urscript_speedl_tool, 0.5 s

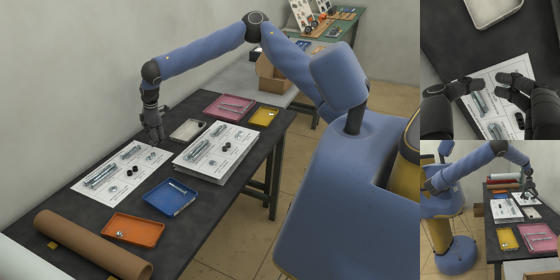R -274 828 1260, -8 99 10, 55 13 -83, 17, tips 0 -20 158, 15 19 160, -15 19 161. Base. Camera 881, -1 55 83, 100 2 0

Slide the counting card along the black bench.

speedl(in_tool([0.032, -0.056, 0.000, -0.01, 0.08, 0.67]), a=5)
rq_move(227)
set_thumb([0.000, 0.000, 0.000])
set_index([0.000, 0.000, 0.000])
set_middle([0.000, 0.000, 0.000])
set_base([0.000, 0.000, 0.000])
